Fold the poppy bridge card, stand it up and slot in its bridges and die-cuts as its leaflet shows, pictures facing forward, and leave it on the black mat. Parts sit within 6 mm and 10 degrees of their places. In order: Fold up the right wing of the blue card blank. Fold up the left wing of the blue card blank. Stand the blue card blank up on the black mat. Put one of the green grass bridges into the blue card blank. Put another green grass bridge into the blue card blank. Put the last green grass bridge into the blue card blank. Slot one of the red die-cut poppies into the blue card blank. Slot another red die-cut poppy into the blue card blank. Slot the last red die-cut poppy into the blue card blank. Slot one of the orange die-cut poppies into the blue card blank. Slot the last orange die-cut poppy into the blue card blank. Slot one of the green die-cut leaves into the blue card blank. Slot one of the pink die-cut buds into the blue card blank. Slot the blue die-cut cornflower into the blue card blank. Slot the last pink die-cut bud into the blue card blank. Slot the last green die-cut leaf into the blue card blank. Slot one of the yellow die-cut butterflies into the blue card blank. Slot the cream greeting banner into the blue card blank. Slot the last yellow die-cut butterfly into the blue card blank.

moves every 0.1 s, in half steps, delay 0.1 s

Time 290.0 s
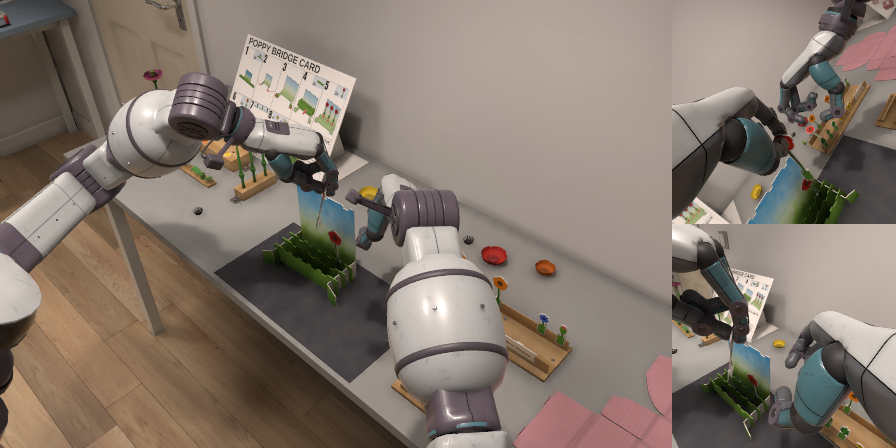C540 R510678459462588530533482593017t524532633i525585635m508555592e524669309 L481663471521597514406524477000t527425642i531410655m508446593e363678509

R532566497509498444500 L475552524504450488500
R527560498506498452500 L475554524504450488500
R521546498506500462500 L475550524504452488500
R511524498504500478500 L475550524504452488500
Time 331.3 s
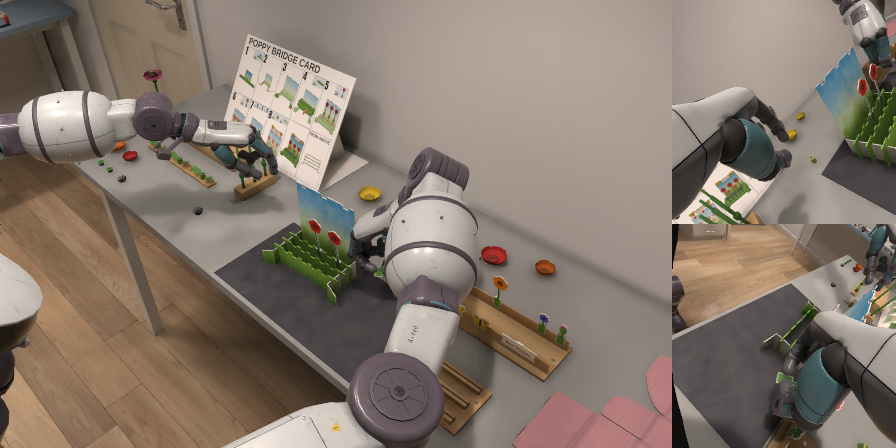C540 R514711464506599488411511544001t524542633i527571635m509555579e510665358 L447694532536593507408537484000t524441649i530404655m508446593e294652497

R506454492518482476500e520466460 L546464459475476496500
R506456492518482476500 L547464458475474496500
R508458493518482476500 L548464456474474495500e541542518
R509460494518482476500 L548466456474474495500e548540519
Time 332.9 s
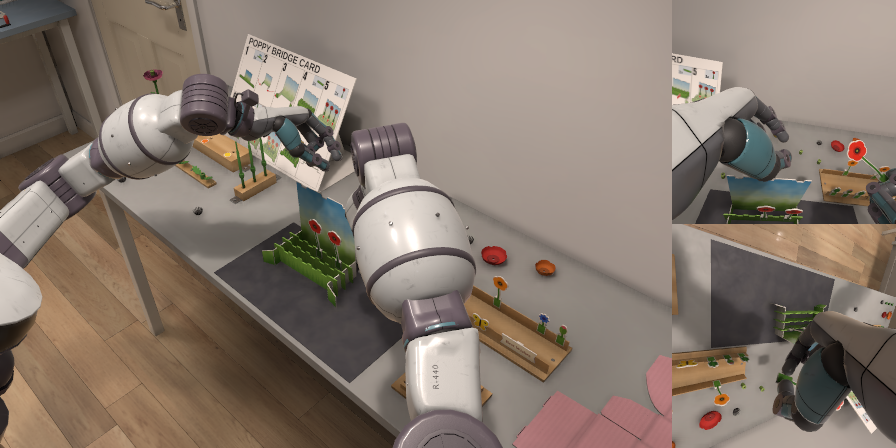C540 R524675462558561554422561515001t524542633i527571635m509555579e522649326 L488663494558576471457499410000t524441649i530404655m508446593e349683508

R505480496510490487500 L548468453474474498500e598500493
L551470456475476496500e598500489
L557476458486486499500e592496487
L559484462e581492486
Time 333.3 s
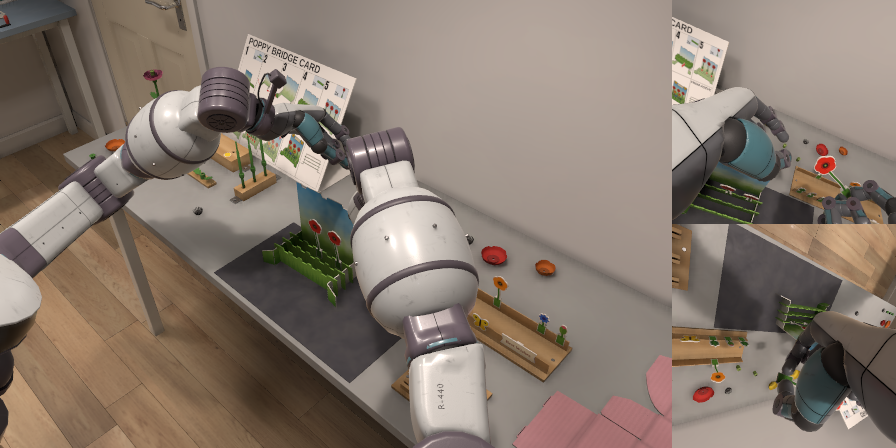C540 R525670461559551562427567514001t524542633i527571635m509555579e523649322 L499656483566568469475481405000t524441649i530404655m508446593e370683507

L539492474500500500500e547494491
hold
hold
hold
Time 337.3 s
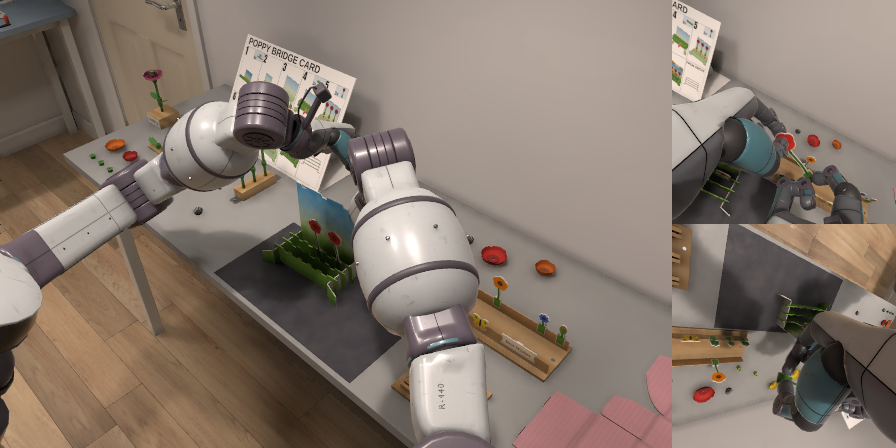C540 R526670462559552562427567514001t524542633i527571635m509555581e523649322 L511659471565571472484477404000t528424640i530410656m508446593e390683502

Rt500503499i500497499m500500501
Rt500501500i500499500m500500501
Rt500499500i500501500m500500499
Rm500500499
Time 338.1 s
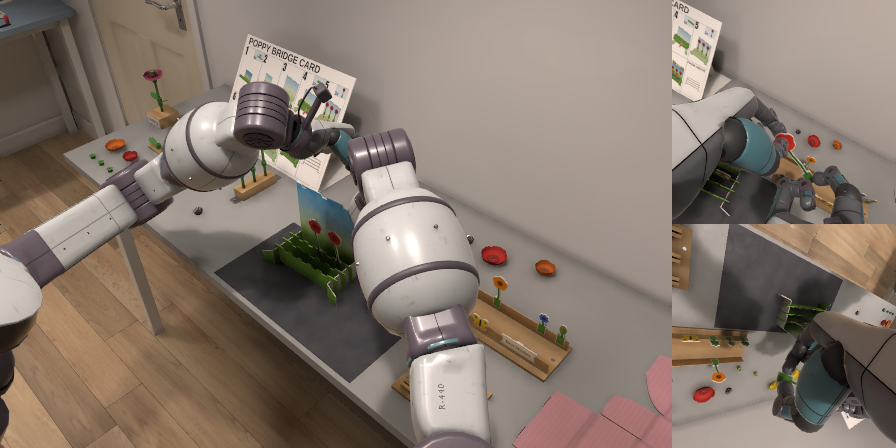C540 R526670462559552562427567514003t524540633i527573636m509555581e523649322 L511659471565571472484477404000t527425641i530410656m508446593e390683502

Rt500491502i498513499m500500507
Rt500493500i498513498m500499509
Rt501497500i499510499m500500507
Ri500501500m500500505 Lt502499499
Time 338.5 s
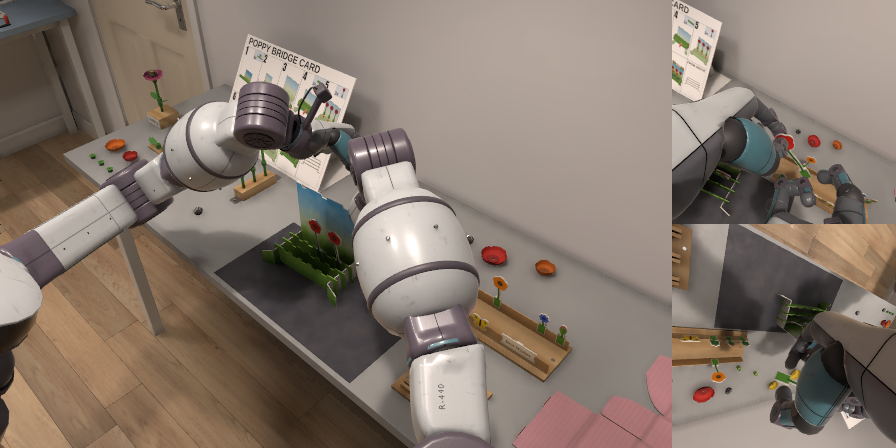C540 R526670462559552562427567514017t524532634i525585635m509555588e523649322 L511659471565571472484477404000t527425641i530410656m508446593e390683502

Rt500500499i500497501
Lt503498499
Ri500497501 Lt503497498
Ri500499500 Lt502496498
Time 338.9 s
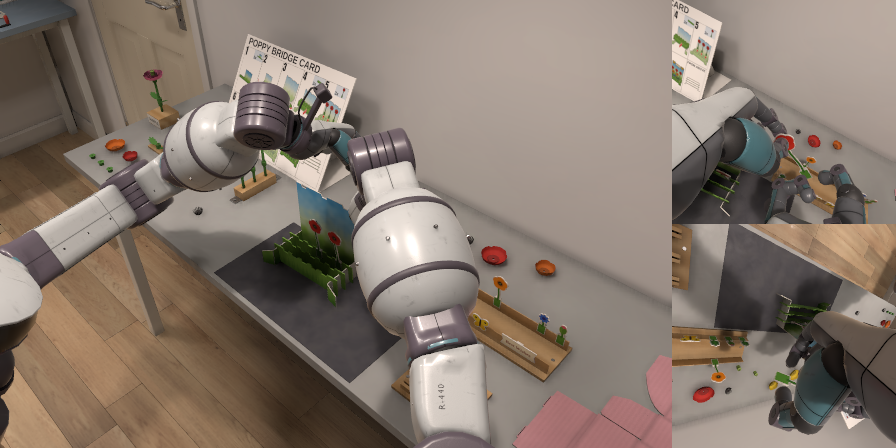C540 R526670462559552562427567514018t524531633i525586635m509554592e523649322 L511659471565571472484477404000t528425641i531411656m508446593e390683502

R500498500i500499500 Lt501495498
R494494491
R487486480
R476476469
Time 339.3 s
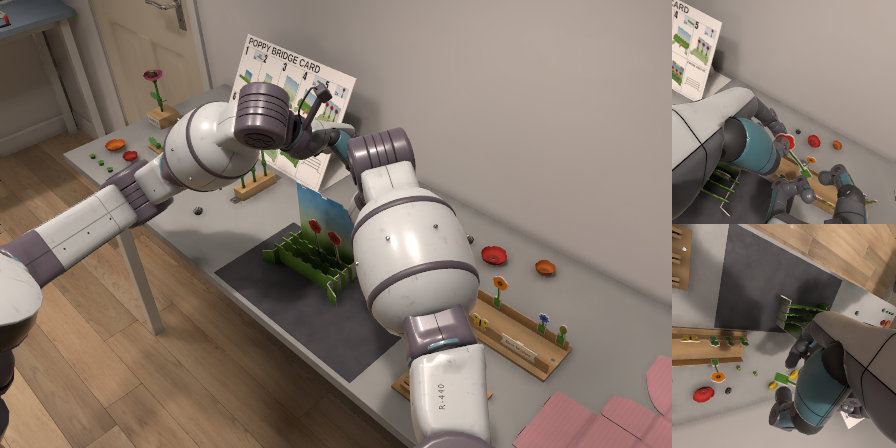C540 R525670461559552562427567514017t524532633i525585635m509555592e523649321 L511659471565571472484477404000t529424642i531410656m508446593e390683502

R466470462e502476474
R469472464
R476478475
R488492489
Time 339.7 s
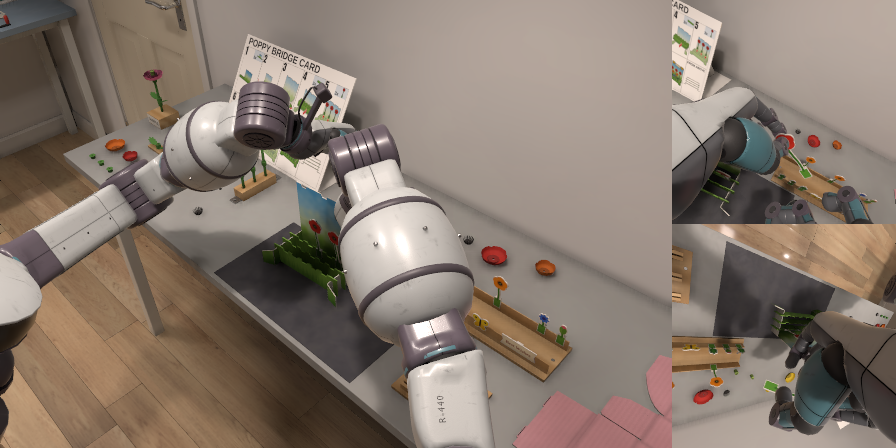C540 R519664454559551563427567514017t524532633i525585635m509555592e523645315 L511659471565571472484477404000t529424642i531410656m508446593e390683502

hold
hold
R500500500
hold
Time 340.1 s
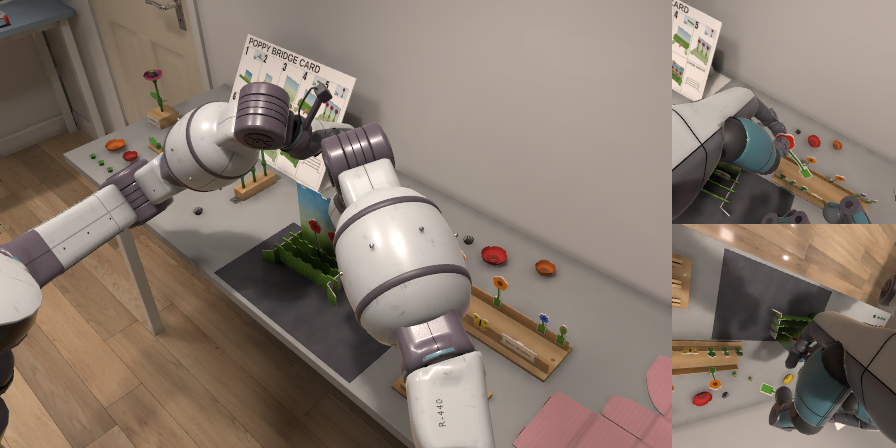C540 R517663452559552562427567514017t524532633i525585635m509555592e523645314 L512659471565571472484477404000t529424642i531410656m508446593e390683502

hold
R498498499
hold
hold
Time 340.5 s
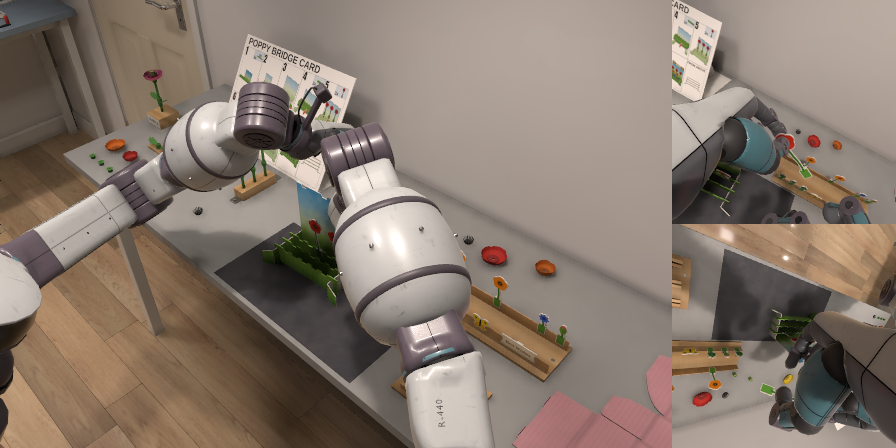C540 R517663452559552562427567514017t524532633i525585635m509555592e523645314 L511659471565571472484477404000t529424642i531410656m508446593e390683502

hold
R500512503504518518500 L470490513511504506500
R502526507511536536500 L440482523522508514500
R503530510513542542500 L424482528533512520500
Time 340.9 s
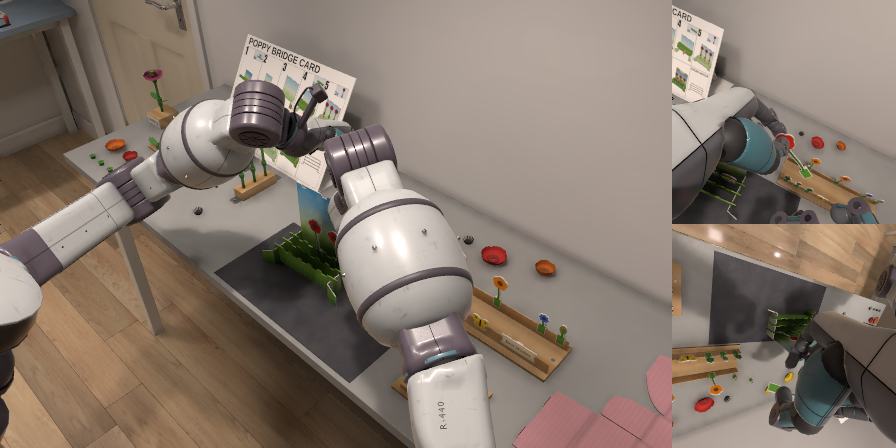C540 R517665452560556558423559522017t524532633i525585635m509555592e523646314 L507658473562574475483482403000t529424642i531410656m508446593e388682502

R504528508513542542500 L421490528539516524500e438452526
R505530506513542542500e503534490 L420494530542516527500
R505530506514542541500e502532484 L420498527542516527500
R505528506514540541500 L420500527544516525500
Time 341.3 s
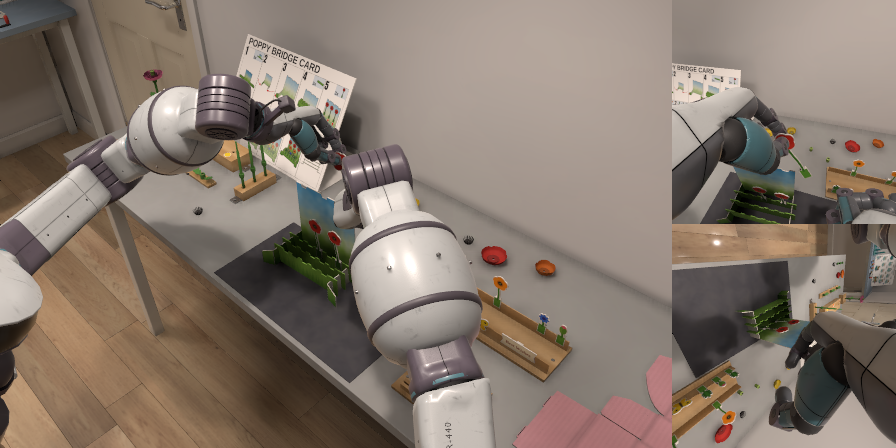C540 R518672453557569545421530553017t524532633i525585635m509555592e524654313 L489656480546589494473507404000t529424642i531410656m508446593e375672508

R506528505513540542500 L421502528542516524500
R508532506513542542500 L428514526539514524500
R508532506514542541500 L436530522535512524500
R508530506514542541500 L448556519524510515500
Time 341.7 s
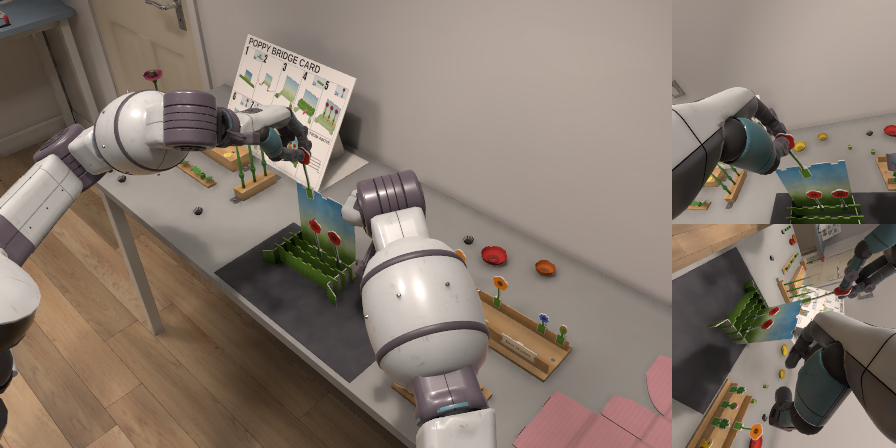C540 R519679454545582535438501578017t524532633i525585635m509555592e524662311 L472658487530593518459530414000t529424642i531410656m508446593e360666511

R508530503514542541500e499538482 L458580516511506508500
R506532505513540542500e497538480 L465594514506502505500e428518496
R506532505513540542500 L475596514505502504500e435516493
R510532503514542541500 L494594518503502502500e456520492
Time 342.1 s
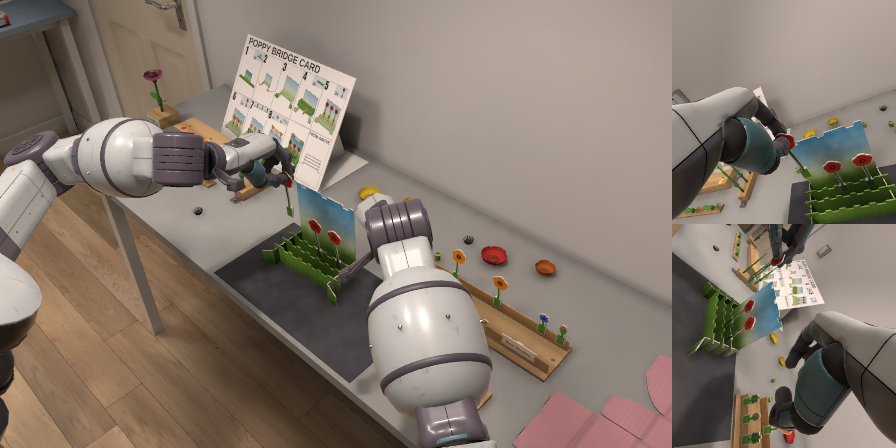C540 R520686455528590532469477592017t524532633i525585635m509555592e524671307 L463676491525593527454536419000t529424642i531410656m508446593e343669511

R510534503513542540500 L511590526e475524494
R509532504513542540500 L521576528502500501500e491522496
R506532502512538537500 L524558528
R504518501508524523500 L517530518
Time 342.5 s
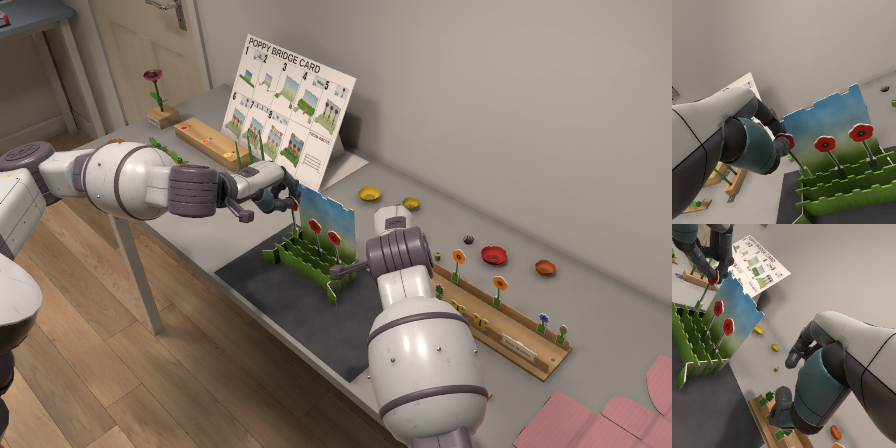C540 R521693456511593535509464593017t524532633i525585635m509555592e522681304 L465694496524593528453536420000t529424642i531410656m508446593e337674509

hold
hold
L498500499
hold
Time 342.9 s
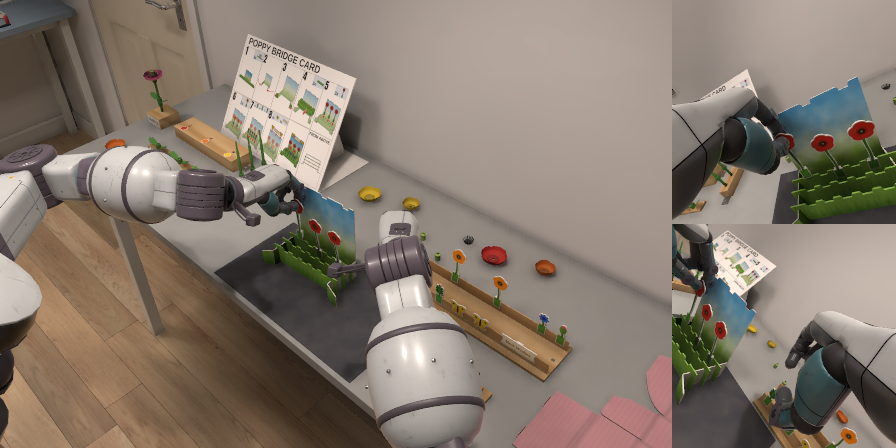C540 R521695456507593536518463591017t524532633i525585635m509555592e521686303 L466696498524593528453537420000t529424642i531410656m508446593e337676509

hold
hold
R502500501
hold
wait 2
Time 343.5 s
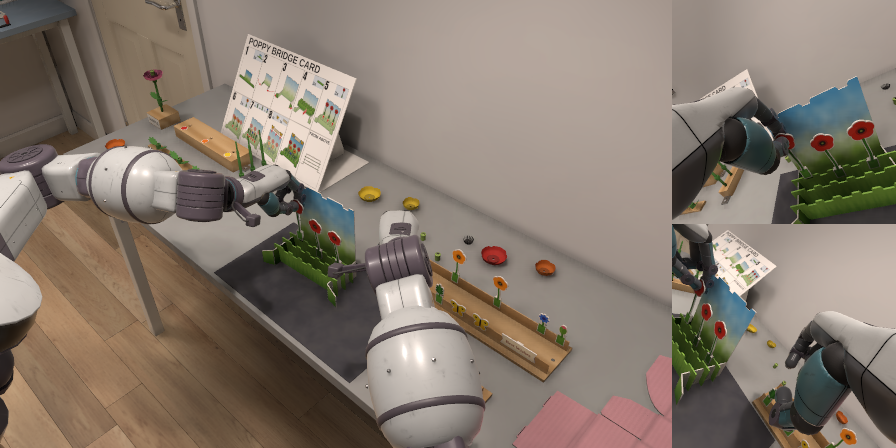C540 R521695456507593536518463591017t524532633i525585635m509555592e521685303 L466696498524593528453537420000t529424642i531410656m508446593e337676509

L497498498498500499500
L494498498
L494502498497500500500
L498508499
L502514501
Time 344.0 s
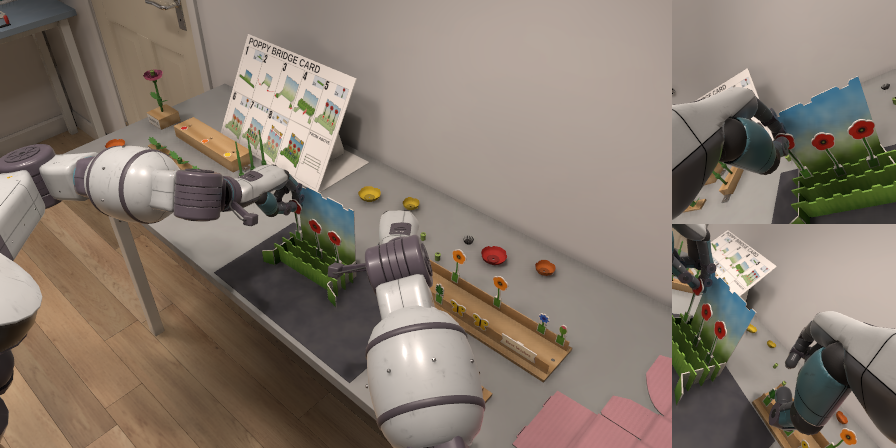C540 R521695456507593536518463591017t524532633i525585635m509555592e521685303 L465696497524593527453536419000t529424642i531410656m508446593e336675509

L503516502
L505510506
L507504508
L505508504
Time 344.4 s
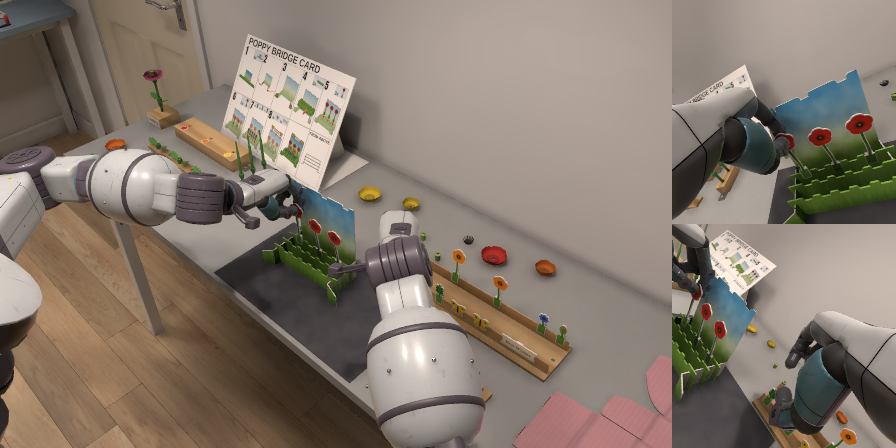C540 R521695456507593536518463591017t524532633i525585635m509555592e521686303 L466699498524593527453535419000t529424642i531410656m508446593e336676509

L500514500
L498518499
L498518499
hold
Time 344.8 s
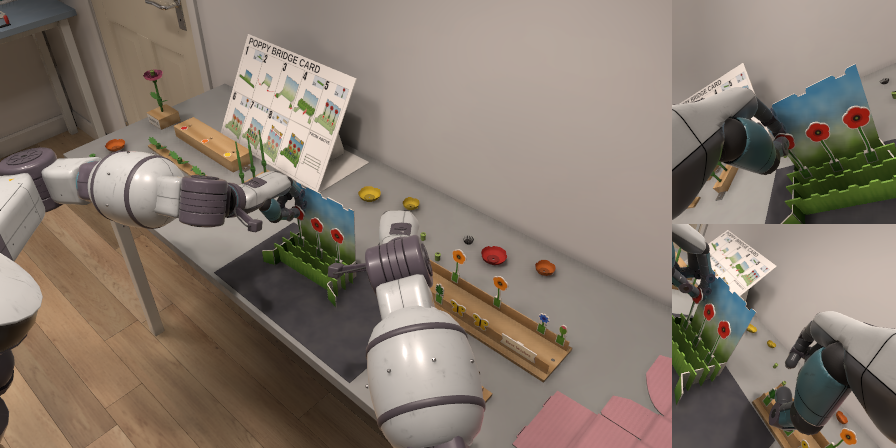C540 R521695456507593536518463591017t524532633i525585635m509555592e521685303 L467702498524593527453535419000t529424642i531410656m508446593e336677509

L500504500
hold
hold
L500492500
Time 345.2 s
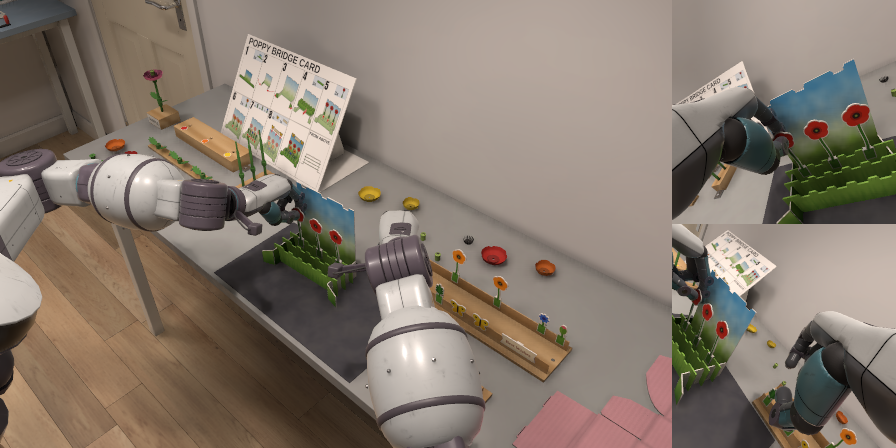C540 R521695456507593536518463591017t524532633i525585635m509555592e521685303 L466703498524593527453536419000t529423641i531409656m508446593e336678509

L502480501
L503476502498500503500
L505482504496500509500
L505492504
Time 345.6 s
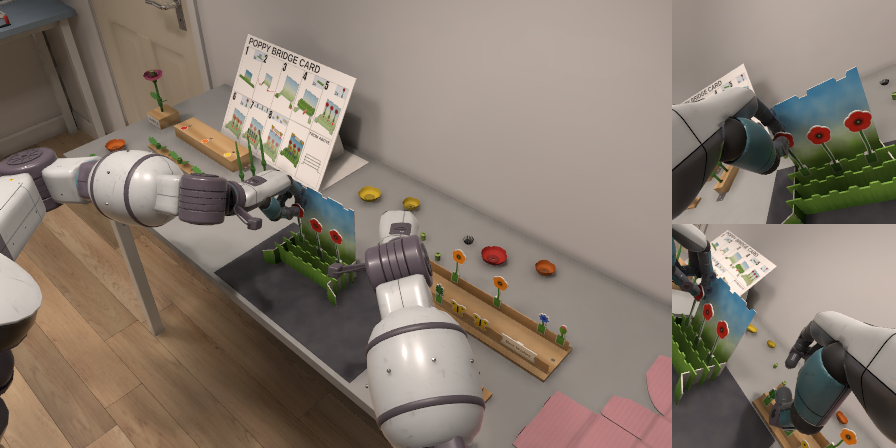C540 R521695456507593536518463591017t524532633i525585635m509555592e521685303 L467699498523594526452534419000t529424641i531409656m508446593e337677509

L505502504
L502510501
L500514500
L498514499501500498500
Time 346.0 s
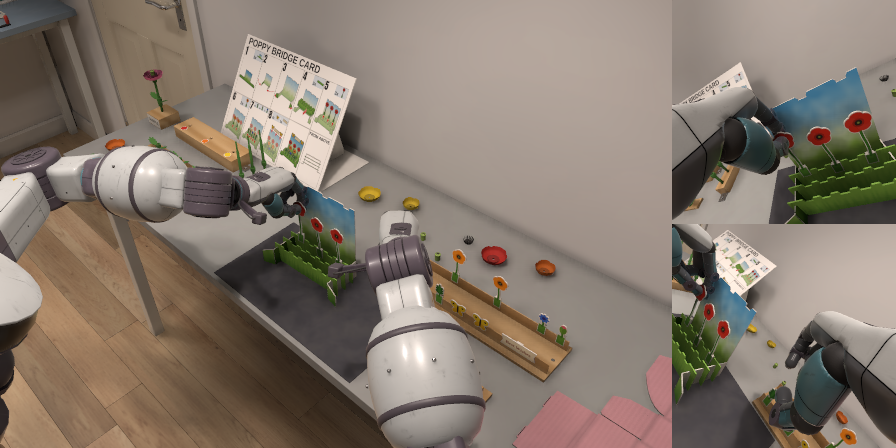C540 R521695456507593536518463591017t524532633i525585635m509555592e521685303 L467700499520595525451532419000t529424641i531409656m508446593e339677509

L498512496502500497500e489494502
L498508496502500497500e492494501
Le494498501
hold
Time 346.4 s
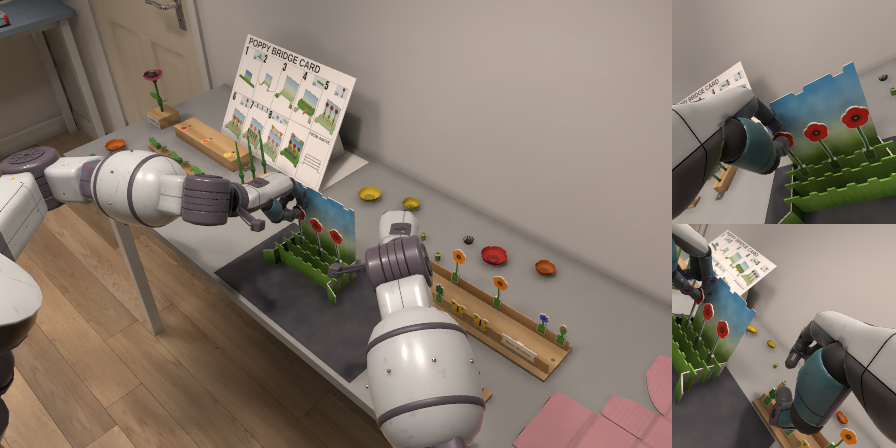C540 R521695456507593536518463591017t524532633i525585635m509555592e521686304 L467702498522594526452534419000t529423641i531409656m508446593e337677509

hold
Lt497508504i500497500
hold
Lt496507504i500496500
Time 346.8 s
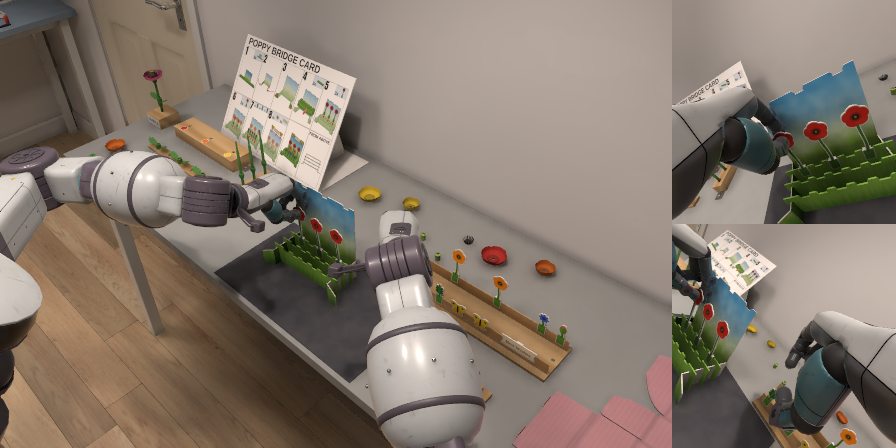C540 R521695456507593536518463591017t524532633i525585635m509555592e521686304 L467702498522594526452534419000t528427643i531408656m508446593e337677509

Lt497508504
Lt498508504i499498500
Lt499507503
hold
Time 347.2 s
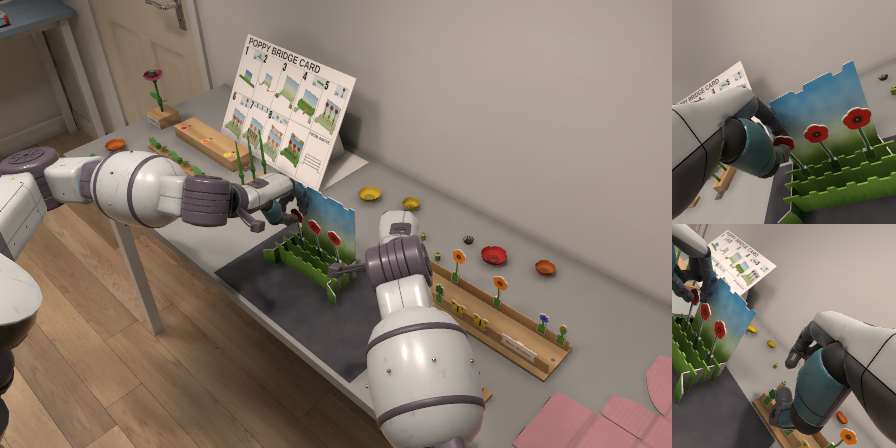C540 R521695456507593536518463591017t524532633i525585635m509555592e521686304 L467702499522594526452534419000t524435647i530405656m508446593e337677509

hold
hold
hold
Rt502513504i504493503
Rt501513504
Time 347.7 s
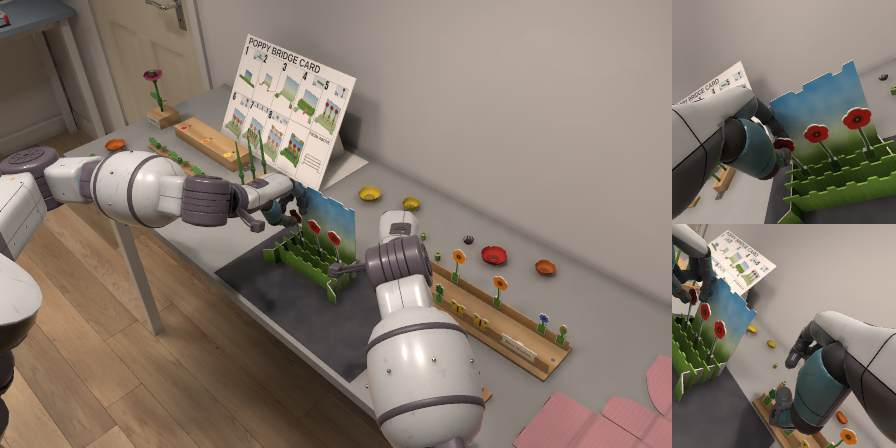C540 R521695456507593536518463591017t524532633i525585635m509555592e521686304 L467702499522594526452534419000t524439649i530405656m508446593e337677509

Rt501514502i503493502
Rt501516500i502496502
Rt501517500i501498503
Rt501515500
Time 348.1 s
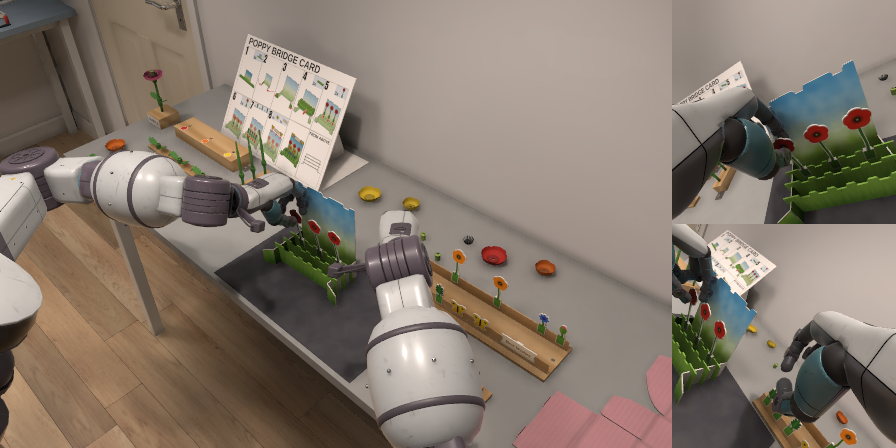C540 R521695456507593536518463591000t525548636i530577639m509555592e521686304 L467702499522594526452534419000t524439649i530405656m508446593e337677509

Rt502514500i500502503
Rt501510500i500503503
Rt501507501i500502503
Rt500504502i500502503
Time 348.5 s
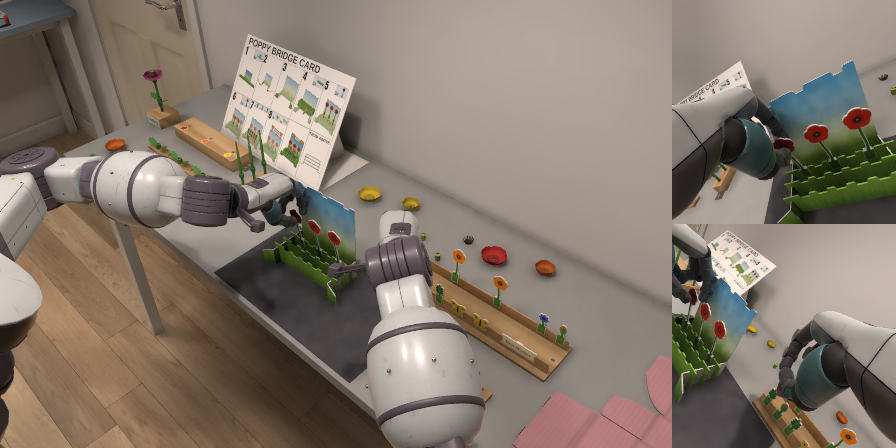C540 R521695456507593536518463591000t527564638i530580643m509555592e521686304 L467702499522594526452534419000t524439649i530405656m508446593e337677509

Rt500502502i500502503
Rt500501502i500502503
R502502501500502500500t500500502i500502503 L500498500i500500499
R517504508503516500500t499500502i499503503 L497492498
R535508514504530498500i499504503 L496484495
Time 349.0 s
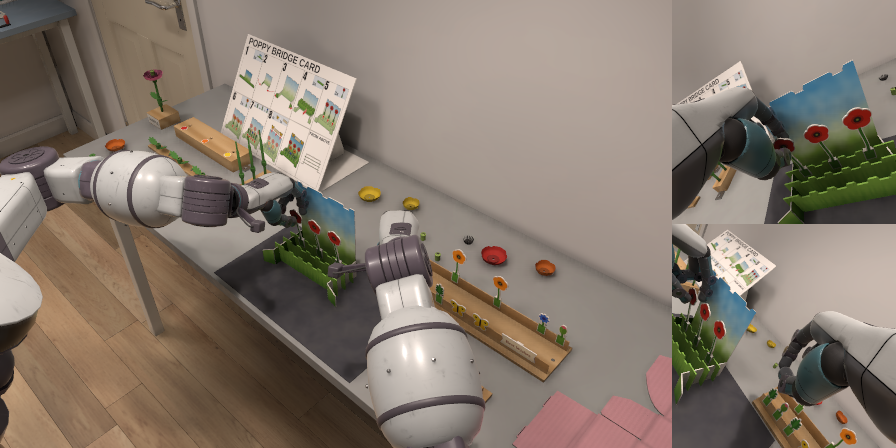C540 R521695456507593536518463591000t526566642i530584649m509555592e521686304 L467702498522594526452534419000t524439649i530405656m508446593e337677509

R542512517504536498500t500499501i500505502 L498474496
R542512517505538496500t499498502i500505502 L496462495t500501500
R542512517505538496500t499496503i500505502 L479446484500504500500
R542512517504538495500t499495504i500504502 L461432478500508500500t500501500
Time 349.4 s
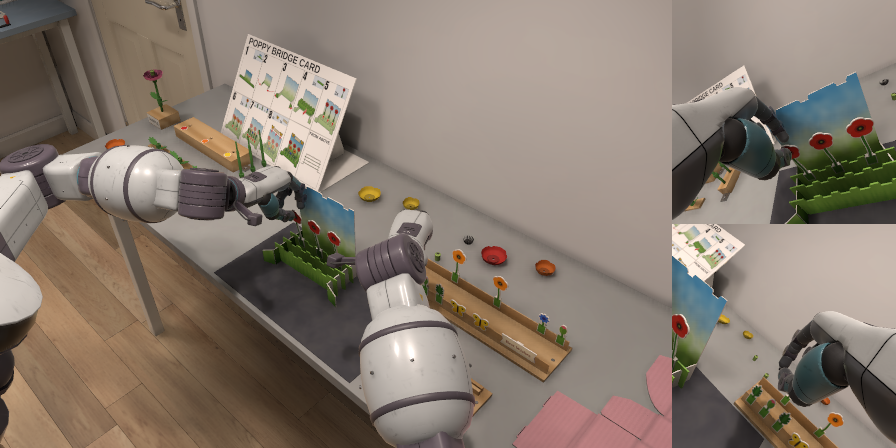C540 R530697459517592536539460583000t525565644i530590652m509555592e520690308 L466696498522594526452534419000t524439649i530405655m508446593e338675509

R541510518504538495500t499496504i500504502 L460430507502518501500t500501500
R541510518504538495500e489512547 L470440540502526501500
R542512521502538497500e488508549 L476464555500532500500
R544514521502538497500e487510550 L479486554501536498500i500499500
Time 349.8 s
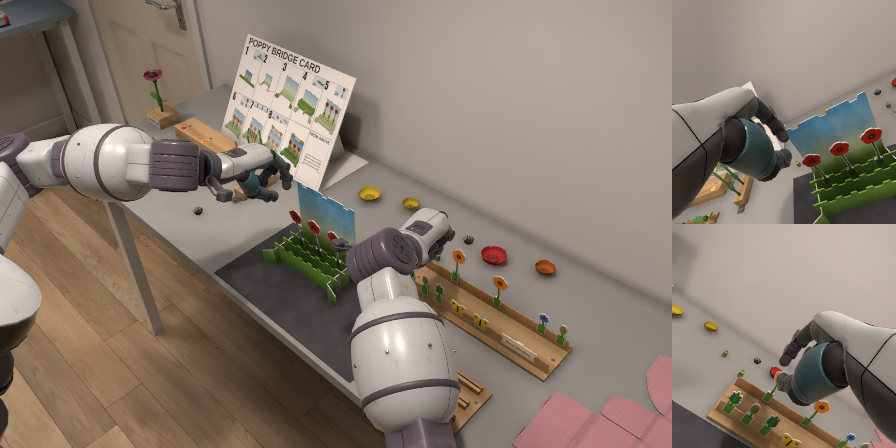C540 R540699463528590532560457568000t524560649i530595654m509555592e517694317 L459682499524594525442535426000t524440649i530405655m508446593e326668508

R544522518502530497500e488512543 L481496556501538498500
R538528516502518497500e491510526 L479498554502538497500
R526518509e495506514 L479500554502538497500
R509506502500504497500 L479500554501538498500
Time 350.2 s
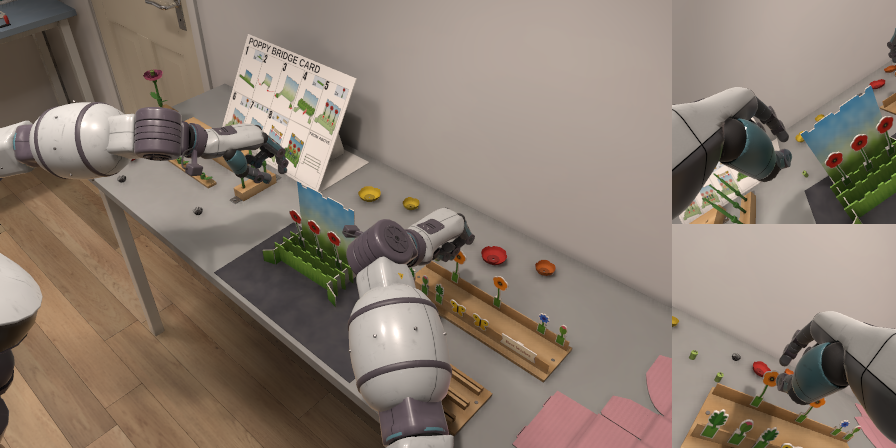C540 R549704467535590527572455553000t524560649i530596655m509555592e515696326 L455680510530594519424535445000t524440649i530404655m508446593e306660503

L481502556501536498500
L481506556502536497500
L481522558502532497500
L481538558501528498500
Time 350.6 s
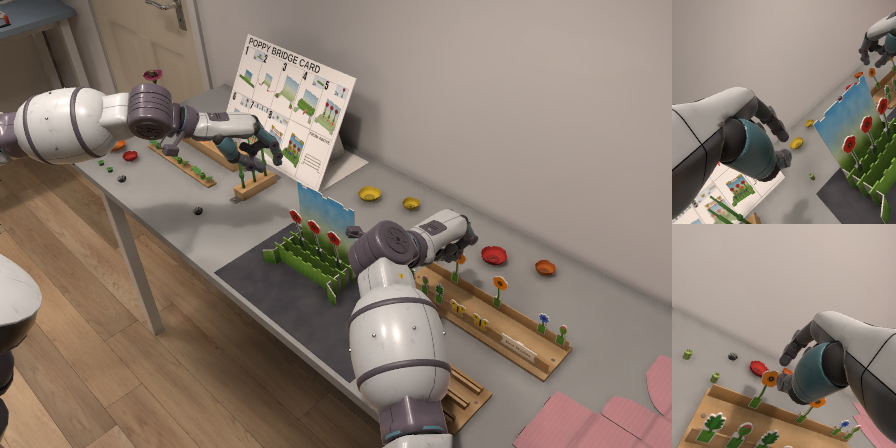C540 R551704467537589527572455552000t524560649i530596655m509555592e515697327 L451681521534593512412536469000t524440649i530404655m508446593e296655498

L484556548501520498500
L487558538501512498500
L493538520
L498514506
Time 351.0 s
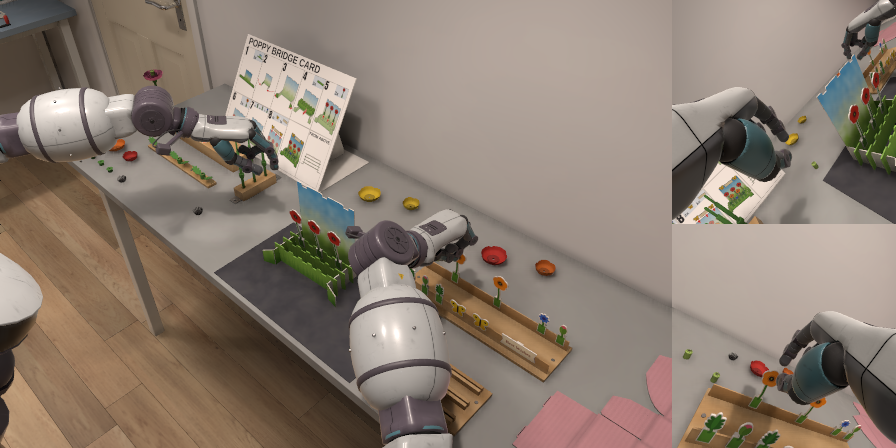C540 R551704467537589526572455552000t524560649i530596655m509555592e515697327 L448691531536593507408537484000t524440649i530404655m508446593e294654497

hold
hold
hold
hold
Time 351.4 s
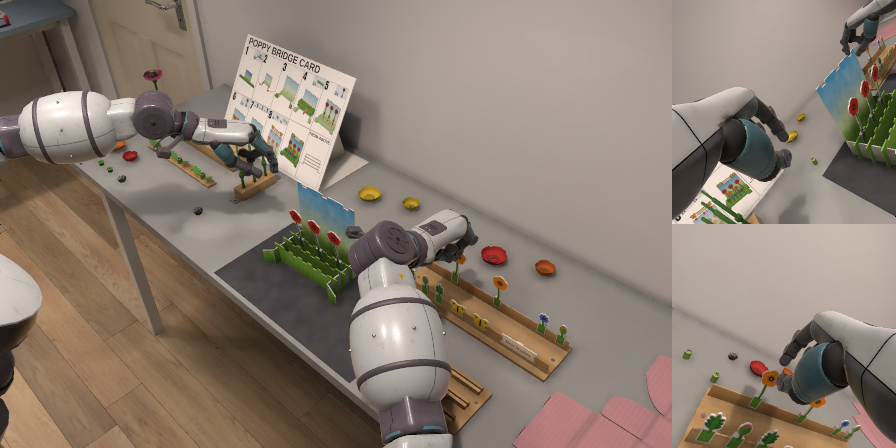C540 R551704467537589527572455552000t524560649i530596655m509555592e515697327 L447693532536593507408537484000t524440649i530404655m508446593e294654497

R508508509
R514518515500498500500
R510528510
R503532502
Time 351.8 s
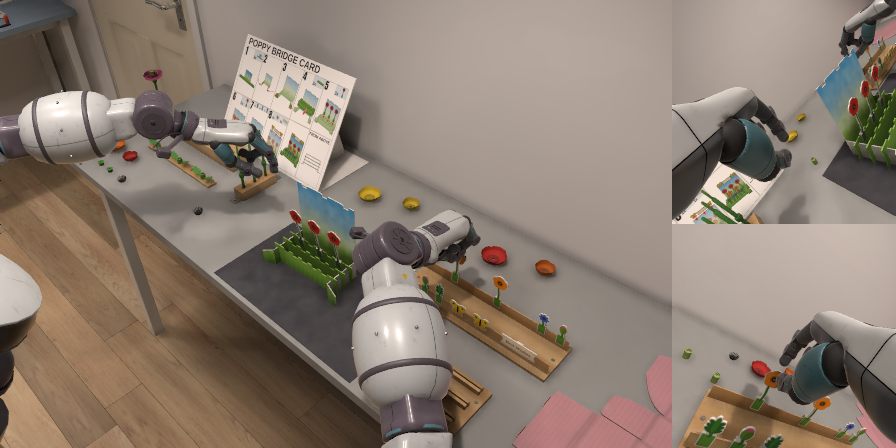C540 R552707469536589527572455553000t524560649i530596655m509555592e514697328 L447693532536593507408537484000t524440649i530404655m508446593e294654497

R500534500
R500530500e496512495
R500518500e500504497
R500506500e500500500
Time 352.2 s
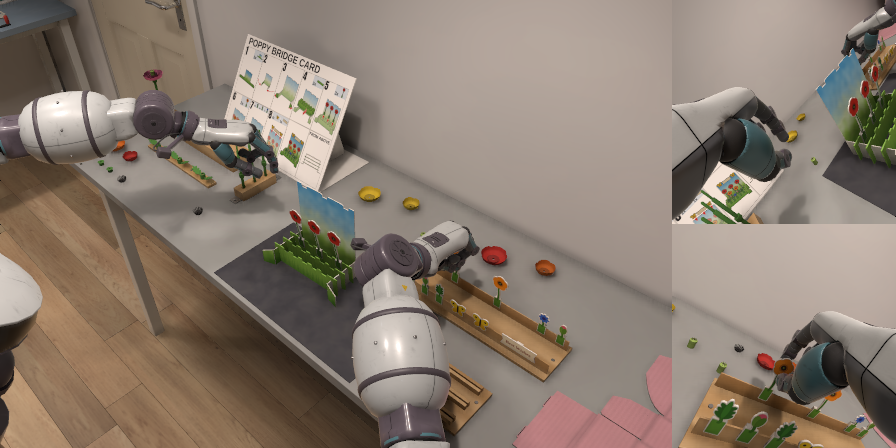C540 R553714469537589527572455553000t524560649i530596655m509555592e513701327 L448693532536593507408537484000t524440649i530404655m508446593e294654497

hold
hold
Rt502508496i501497500 L500500500
Ri501498500
Rt502508496
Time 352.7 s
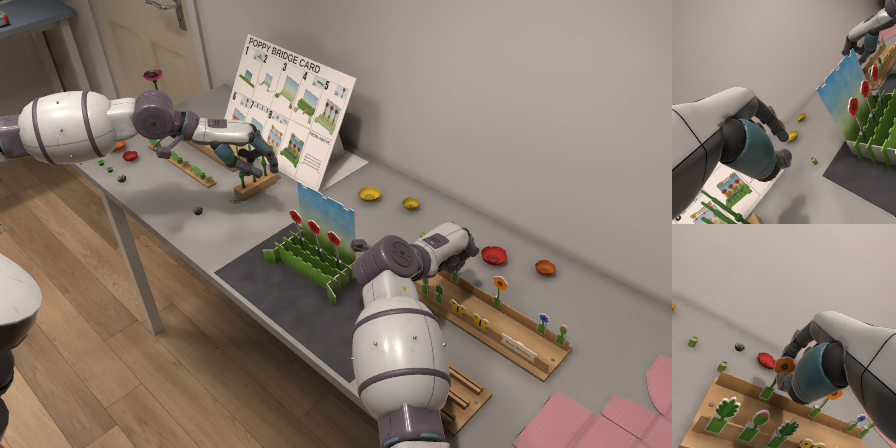C540 R552714469537589527572455553000t525563648i530594655m509555592e513701327 L447693532536593507408537484000t524440649i530404655m508446593e294654497

Rt502508496i500498501
Rt502508496
Rt502508496
Rt502508495i500497500
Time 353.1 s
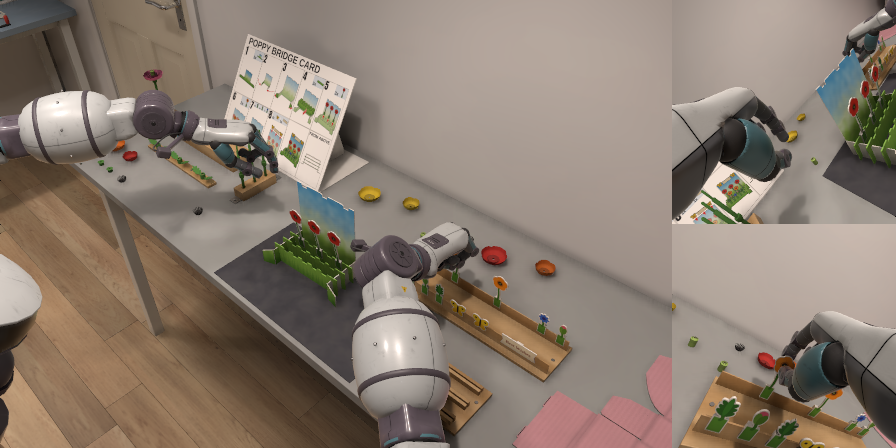C540 R552714469537589527572455553000t526570644i530592656m509555592e513701327 L447693532536593507408537484000t524440649i530404655m508446593e294654497

Ri500496500
Rt502507496
Rt502507496i500496500
hold
Rt501506496
R503500502
R503488502t501505497
R502476501
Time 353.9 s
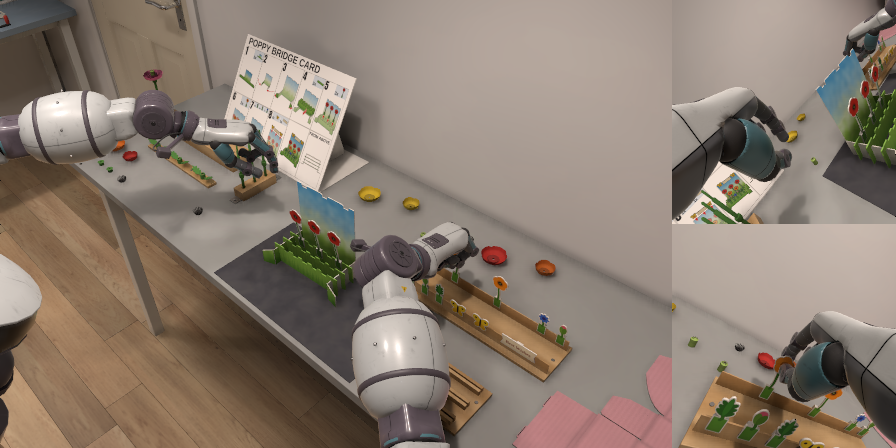C540 R552713469536589527572455553000t527572643i531590656m509555592e513701327 L447693532536593507408537484000t524440649i530404655m508446593e294654497

R500468500
R500470500
R500480500i500498500
Rt500504498
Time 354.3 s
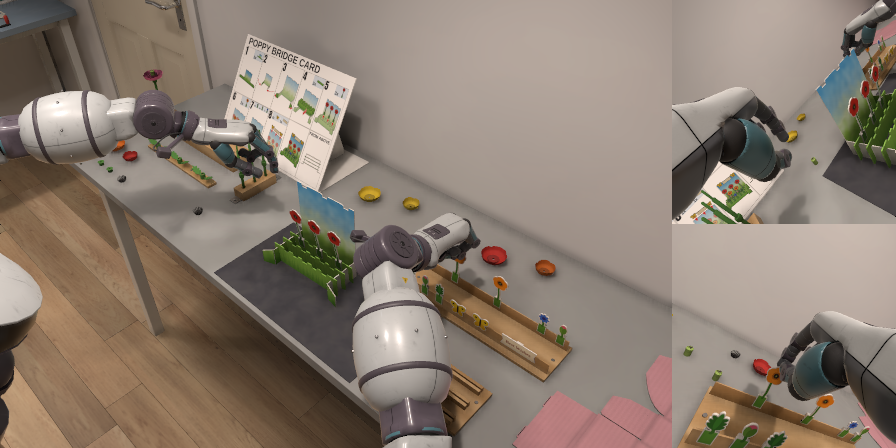C540 R552707469537589527572455553000t528575641i530588656m509555593e514699328 L448693532536593507408537484000t524440649i530404655m508446593e294654497

Rt500503498
hold
hold
Rt499494503i499502499
Ri499502500
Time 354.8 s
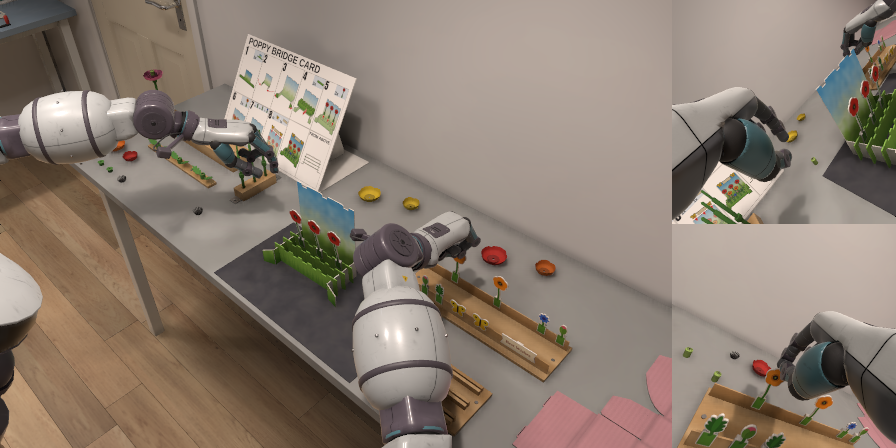C540 R552707469537589527572455553000t528576641i531588656m509555593e514698328 L448693532536593507408537484000t524440649i530404655m508446593e294654497

Rt498494503
Rt498494503i500502500
Rt498493503i500502500
Rt499494503
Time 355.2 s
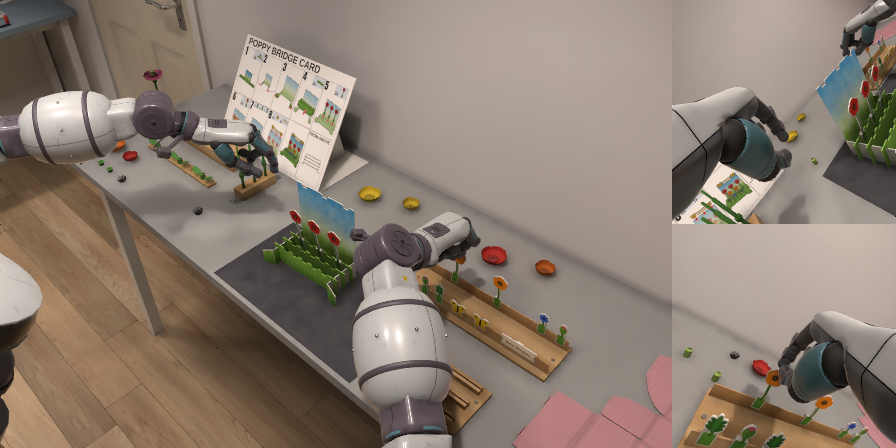C540 R552707469537589527572455553000t526569644i530590656m509555593e514698328 L448693532536593507408537484000t524440649i530404655m508446593e294654497

Rt499496502i500502499
Rt499497502i500502500
Rt499497502i500502500
Rt499497502i500502500
Rt500498501i500502499
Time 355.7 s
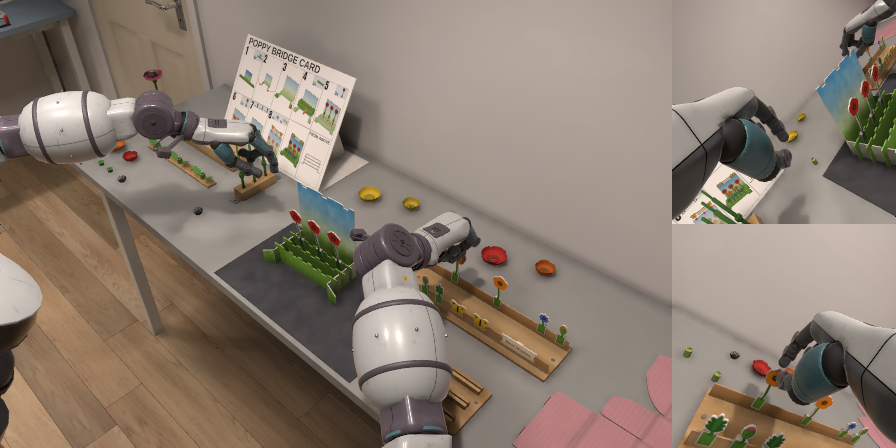C540 R552707469537589527572455553000t524561648i530594656m509555593e514698328 L448693532536593507408537484000t524440649i530404655m508446593e294654497

hold
R500502500
R502512501i500501500
R502524501e498506496
R502528501
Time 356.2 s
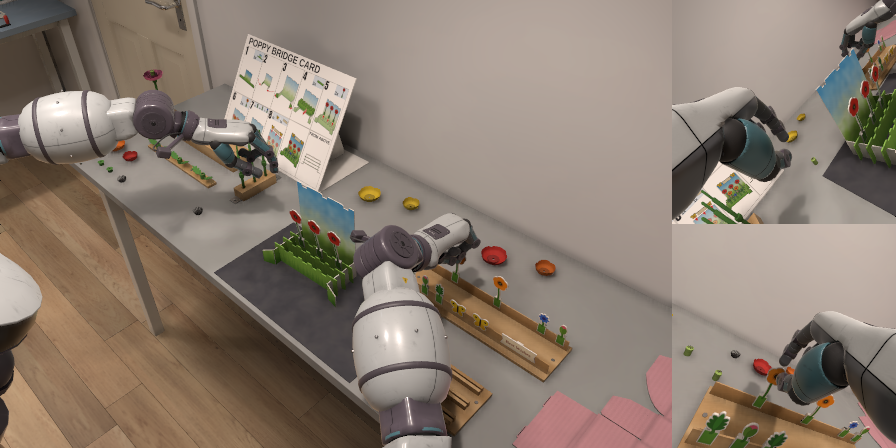C540 R552709469536589527572455553000t524560649i530596655m509555593e514699328 L447693532536593507408537484000t524440649i530404655m508446593e294654497

R500526500
R497518498
R495508496
hold
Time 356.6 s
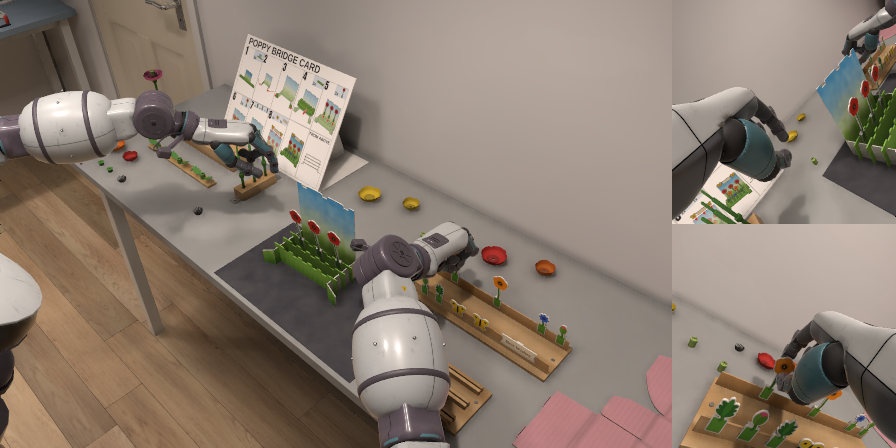C540 R552714468537589527572455553000t524560649i530596655m509555593e513701327 L448693532536593507408537484000t524440649i530404655m508446593e294654497

R498502499
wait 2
Rt502511494i500496500
Ri501497501
Rt503511494
